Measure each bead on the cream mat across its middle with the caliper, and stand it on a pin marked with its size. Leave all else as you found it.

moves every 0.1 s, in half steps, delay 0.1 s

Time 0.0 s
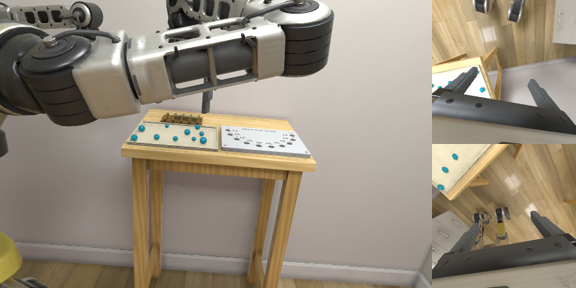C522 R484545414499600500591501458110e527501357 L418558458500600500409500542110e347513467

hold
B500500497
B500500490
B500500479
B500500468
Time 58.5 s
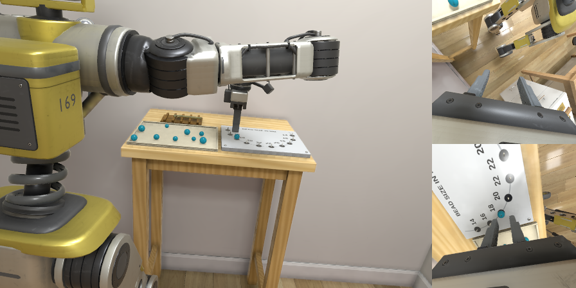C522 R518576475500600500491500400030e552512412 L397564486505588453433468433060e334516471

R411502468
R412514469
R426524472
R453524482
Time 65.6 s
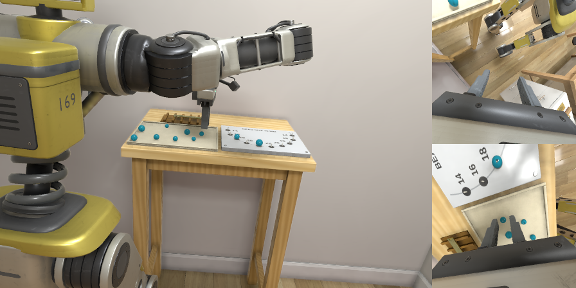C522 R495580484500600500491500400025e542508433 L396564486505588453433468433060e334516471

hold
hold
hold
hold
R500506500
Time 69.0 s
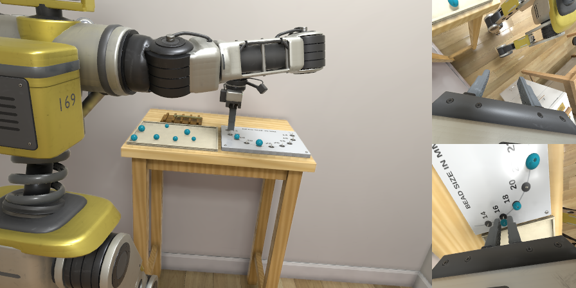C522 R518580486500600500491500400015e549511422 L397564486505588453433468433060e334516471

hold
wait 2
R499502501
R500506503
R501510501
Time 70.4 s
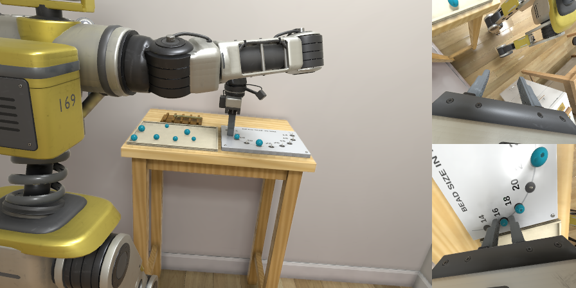C522 R518585487500600500491500400023e548511424 L397564486505588453433468433060e334516471

hold
hold
R500494500
R500484500
R497468497
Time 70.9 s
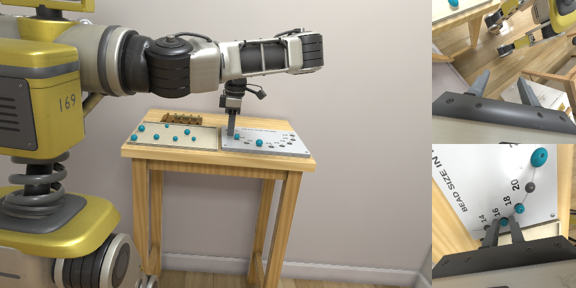C522 R518583487500600500491500400023e548511423 L397564486505588453433468433060e334516471

R490458493
R466464483
R439478470
R419490459
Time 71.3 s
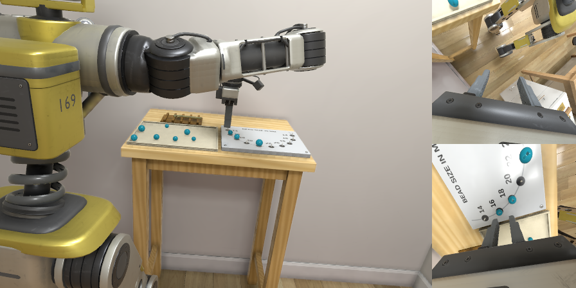C522 R511576483500600500491500400023e548509422 L397564486505588453433468433060e334516471

R411502454
R412514455e485490527
R422524459e483494531
R448524473e489500523
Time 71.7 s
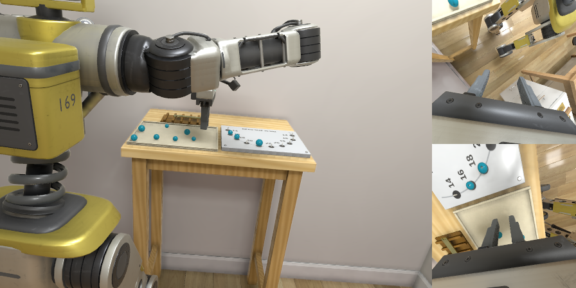C522 R492578474500600500491500400023e545507427 L397564486505588453433468433060e334516471

R475520486e492502514
R490512496
hold
R501502501
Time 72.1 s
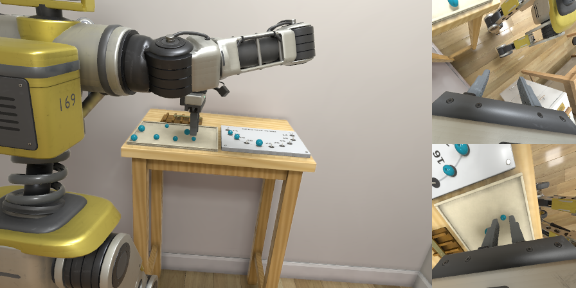C522 R489581472500600500491500400023e544507430 L397564486505588453433468433060e334516471

hold
hold
hold
R500504500
R500512500
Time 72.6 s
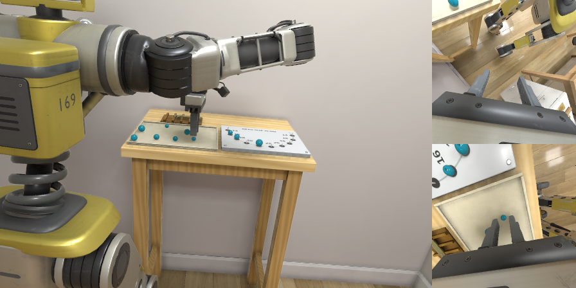C522 R489582472500600500491500400023e544507429 L397564486505588453433468433060e334516471

R500522500
R500526500
R500520500
R500510500
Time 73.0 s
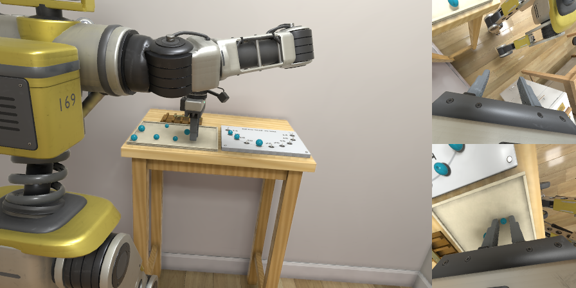C522 R489586472500600500491500400023e544509431 L397564486505588453433468433060e334516471

hold
hold
R500500500500500500488
hold
hold
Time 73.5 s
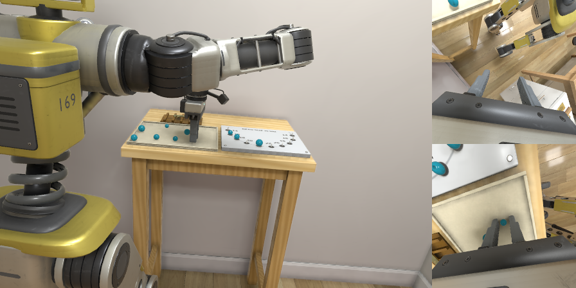C522 R489587472500600500491500400013e544510431 L397564486505588453433468433060e334516471

R500500500500500500497
hold
R500500500500500500497
R500500500500500500497
R500500500500500500497
R500500500500500500497
R500500500500500500497
R500500500500500500497
R500500500500500500497
R500500500500500500497
R500500500500500500497
R500498500500500500497
R500492500500500500497
R500482500500500500497
R504464504500500500497
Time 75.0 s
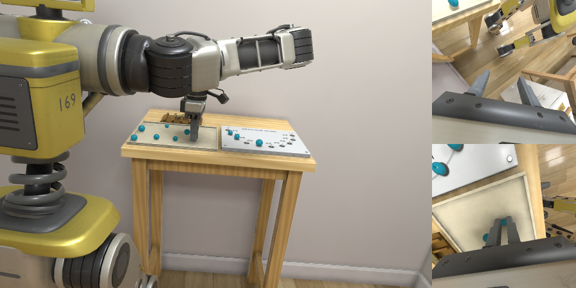C522 R489586472500600500491500400013e544509430 L397564486505588453433468433060e334516471

R511452511500500500506
R533460530
R555476549
R571490565
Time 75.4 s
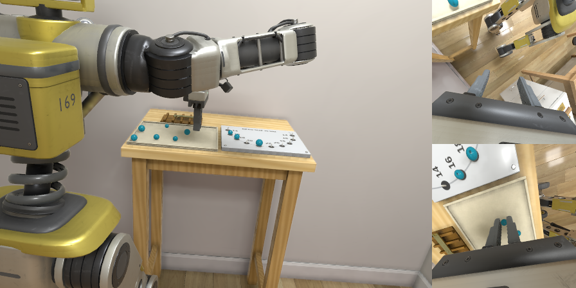C522 R494577477500600500491500400013e545507427 L396564486505588453433468433060e334516471

R578500572
R579508571e493502513
R572514566
R551514548
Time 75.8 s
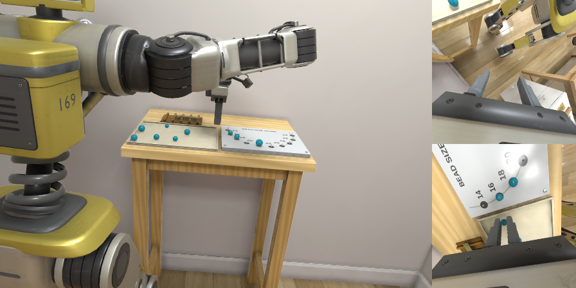C522 R511577492500600500491500400013e544508430 L397564486505588453433468433060e334516471

R530512527
R511508511
R503506503
hold
